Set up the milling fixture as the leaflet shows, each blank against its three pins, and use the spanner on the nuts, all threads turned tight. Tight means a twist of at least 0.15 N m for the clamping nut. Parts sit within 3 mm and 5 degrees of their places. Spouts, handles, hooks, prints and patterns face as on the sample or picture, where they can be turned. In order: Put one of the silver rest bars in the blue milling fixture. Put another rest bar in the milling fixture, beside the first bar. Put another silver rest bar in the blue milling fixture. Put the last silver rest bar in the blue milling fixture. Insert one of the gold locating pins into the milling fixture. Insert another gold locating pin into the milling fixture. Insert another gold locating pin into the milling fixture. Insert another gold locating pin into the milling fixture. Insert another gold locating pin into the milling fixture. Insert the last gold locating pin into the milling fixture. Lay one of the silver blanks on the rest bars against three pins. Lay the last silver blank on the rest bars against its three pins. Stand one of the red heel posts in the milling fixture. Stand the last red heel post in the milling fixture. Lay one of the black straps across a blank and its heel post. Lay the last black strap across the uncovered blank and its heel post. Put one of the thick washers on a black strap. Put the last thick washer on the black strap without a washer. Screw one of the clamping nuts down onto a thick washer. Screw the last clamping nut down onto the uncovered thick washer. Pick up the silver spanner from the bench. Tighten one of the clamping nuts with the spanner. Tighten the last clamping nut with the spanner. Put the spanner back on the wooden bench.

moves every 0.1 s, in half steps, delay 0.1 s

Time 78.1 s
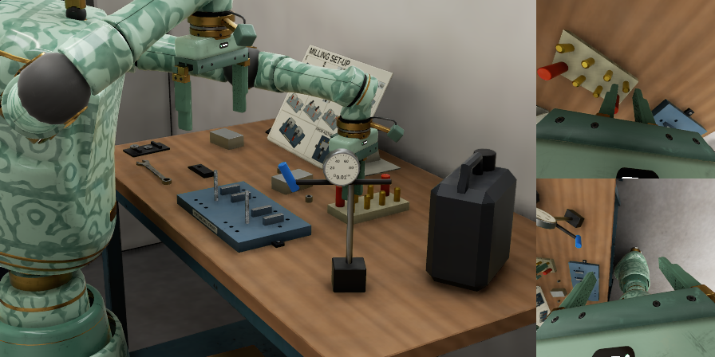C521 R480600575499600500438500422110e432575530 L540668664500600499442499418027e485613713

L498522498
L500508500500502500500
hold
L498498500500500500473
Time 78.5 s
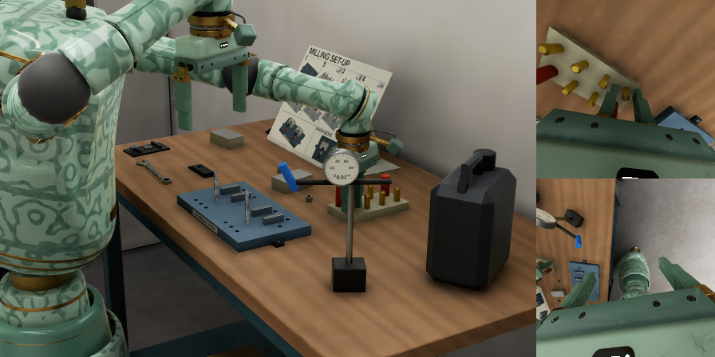C521 R480600575500600500438500422110e432575530 L540673664500600499442499419027e484616712

hold
hold
hold
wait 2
L500480500
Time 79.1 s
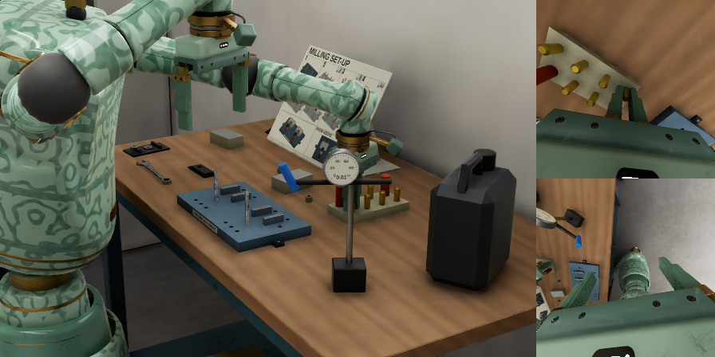C521 R480600575500600500438500422110e432575530 L540673664500600499442499419011e484616712

L496462499
L471454495498504500500
L439456491498510500500
L413462494500514500500e505486568
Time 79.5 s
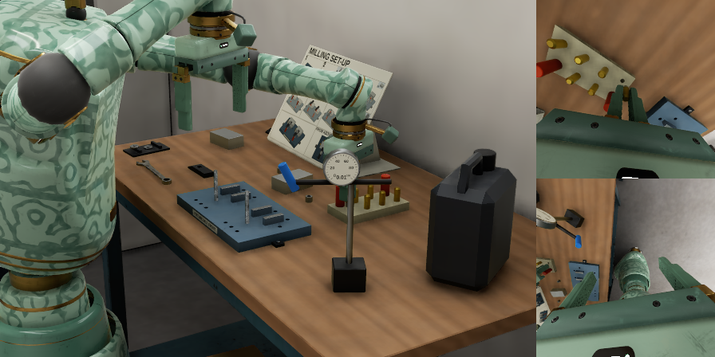C521 R480600575499600501438500422110e432575530 L536666664501600498440499420011e485614715

L398466501500516502500
L391474516501518504500
L390480531501518504500
L395490546500516502500
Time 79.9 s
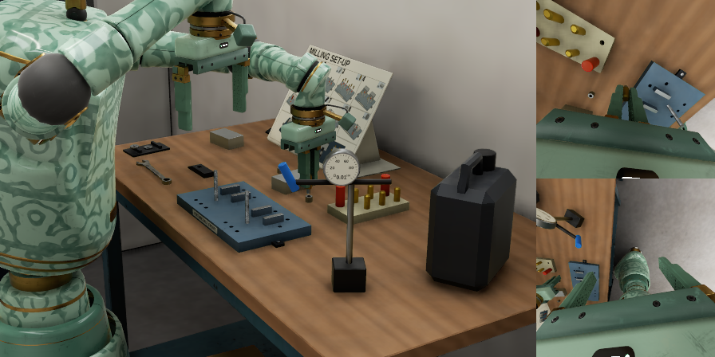C521 R480600575499600501438500422110e432576530 L516660665501600498431499428011e485611730

L403498559500516502500
L409504568501518504500
L412508574501518504500
L410510574501518504500
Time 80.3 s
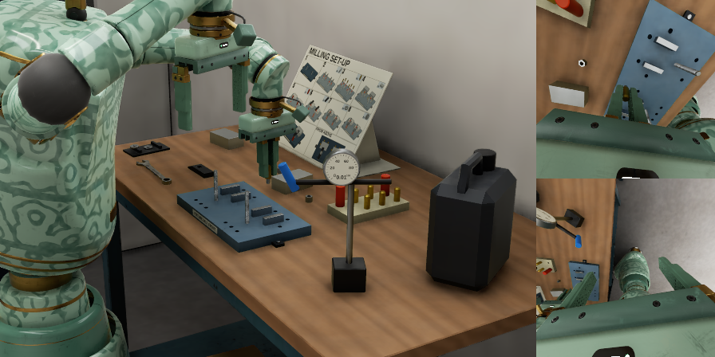C521 R480600575499600501438500422110e432576530 L496659678501600498422500437011e481611747

L411514570500516502500
L421522558502514502500
L435528545502512502500
L457530529500510502500
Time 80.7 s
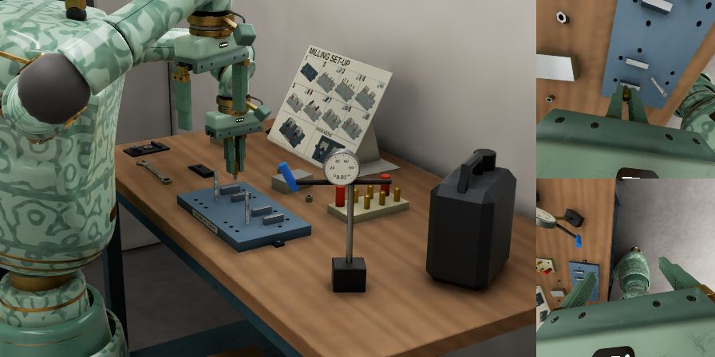C521 R480600575500600501438500422110e432576530 L479663691501600498416500446011e473613763

L478528514
L491516506
hold
hold
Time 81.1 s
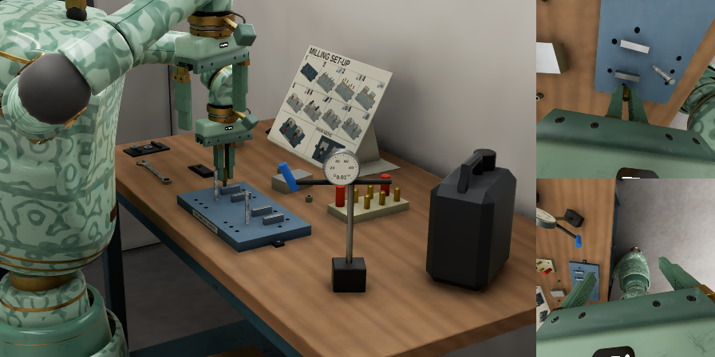C521 R480600575499600500438500422110e432576530 L475668694500600498414499448011e469617767

L500500500
hold
L502506502
L503510504502500498500
L503510504
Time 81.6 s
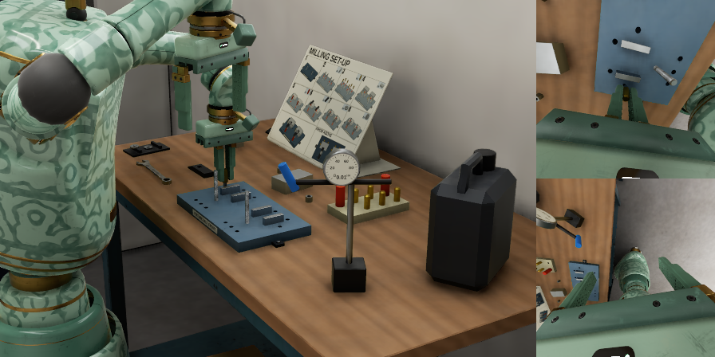C521 R480600575500600500438500422110e432576530 L475669694500600499414499448011e469617767

L500508502
L500510500
L498514500
L498520500
